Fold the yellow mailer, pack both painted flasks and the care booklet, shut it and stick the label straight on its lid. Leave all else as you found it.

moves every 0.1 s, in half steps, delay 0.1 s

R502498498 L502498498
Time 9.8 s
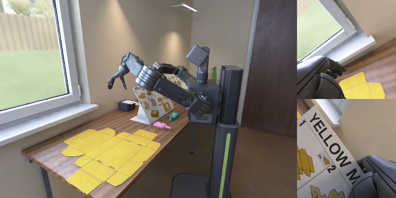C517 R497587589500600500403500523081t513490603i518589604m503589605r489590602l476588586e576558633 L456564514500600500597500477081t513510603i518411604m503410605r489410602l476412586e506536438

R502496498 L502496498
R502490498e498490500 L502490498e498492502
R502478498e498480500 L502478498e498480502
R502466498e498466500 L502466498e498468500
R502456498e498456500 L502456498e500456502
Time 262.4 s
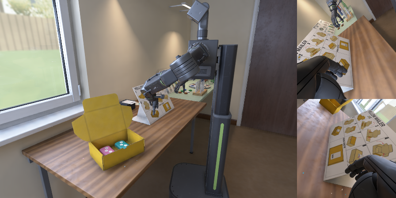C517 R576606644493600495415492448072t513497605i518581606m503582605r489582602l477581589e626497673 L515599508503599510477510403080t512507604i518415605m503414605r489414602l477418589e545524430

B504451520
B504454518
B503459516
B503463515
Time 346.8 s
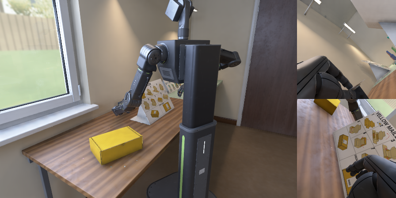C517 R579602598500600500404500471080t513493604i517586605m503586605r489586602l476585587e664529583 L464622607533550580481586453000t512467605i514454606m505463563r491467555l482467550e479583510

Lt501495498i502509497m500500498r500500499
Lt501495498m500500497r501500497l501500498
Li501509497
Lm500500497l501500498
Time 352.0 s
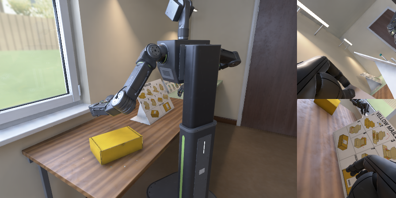C517 R579602598500600500404500471080t513493604i517586605m503586605r489586602l476585587e663528584 L450596537541553574475585454000t513467604i514457605m505463556r491465550l482466545e474568449

hold
hold
B499501500
B495505501
B488512502
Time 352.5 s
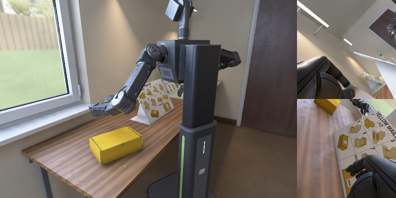C517 R579602597500600500404500471080t513493604i517586605m503586605r489586602l476585587e663528583 L450596537541553574474585454000t513467604i514457605m505463556r491465550l482466545e474568447

Lt503494499i501504499 B481519503
B475525504
B469531505
B463536505
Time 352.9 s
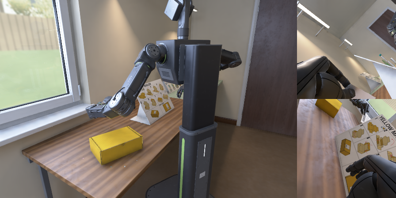C517 R575602588500600500405500470080t513493604i517586605m503586605r489586602l476585587e660529574 L448596527540553575475585453000t513466604i514457605m505463556r491465550l482466545e472568438

B459540506
Lt502495498i500506498 B456543507
B453546507
B451549507
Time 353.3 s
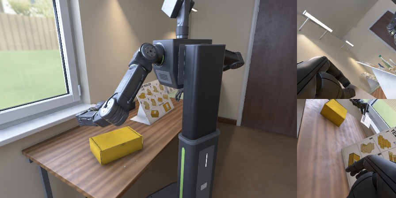C517 R568602562500600500405500468080t513493604i517586605m503586605r489586602l476585587e652529546 L441596498539553576476585453000t513466604i514457605m505463556r491465550l482466545e467568406

B449550508
B449550508
B450549508
B452548508
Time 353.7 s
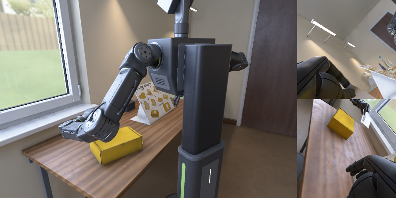C517 R560602532500600500406500466080t513493604i517586605m503586605r489586602l476585587e644528519 L434596465537553576477585452000t513467604i514457605m505463556r491465550l482466545e463568374

B454545507
B457542506
B461538506
B466534506
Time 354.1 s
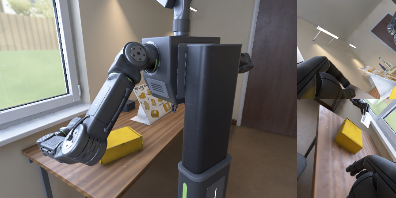C517 R553602505500600500407500464080t513493604i517586605m503586605r489586602l476585587e638528496 L429596436535553577478585452000t513467604i514457605m505463556r491465550l482466545e460568347

B472528505
B477522503
B484516502
B490510501
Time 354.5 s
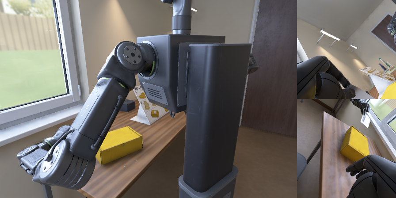C517 R550602490500600500407500463080t513493604i517586605m503586605r489586602l476585587e635529482 L427596419534553578479585452000t513467604i514457605m505463556r491465550l482466545e458568332

hold
hold
hold
hold
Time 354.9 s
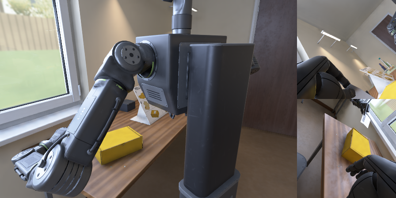C517 R549602488500600500407500463080t513493604i517586605m503586605r489586602l476585587e635529481 L426596416534553578479585452000t513467604i514457605m505463556r491465550l482466545e458568330

hold
hold
R480502498e489526505 L515500512500506500500
R460506499e480564500 L529502528500512500500
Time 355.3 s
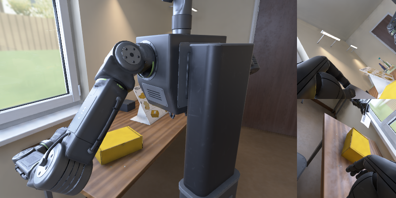C517 R549602488500600500407500463080t513493604i517586605m503586605r489586602l476585587e635528481 L426596417534553578479585452000t513467604i514457605m505463556r491465550l482466545e458568331

R441508501 L540502539500516500500
R425508501 L549502548502518502500
R407510499 L560504557502522502500
R392510497 L569504568502528502500e483520540
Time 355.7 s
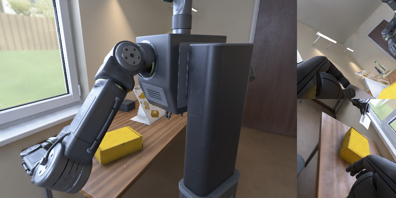C517 R540603488501600500407501463080t513493604i517586605m503586605r489586602l476585587e628547480 L433597423541553574474585454000t513467604i514457605m505463556r491465550l482466545e457570335

R381512498 L576506573500530502500e478522548
R379512500e389594519 L578506576500532502500e480522554
R379512500e385576521 L580504576500530500500e483526560
R381512498 L576506573502528500500e486526565
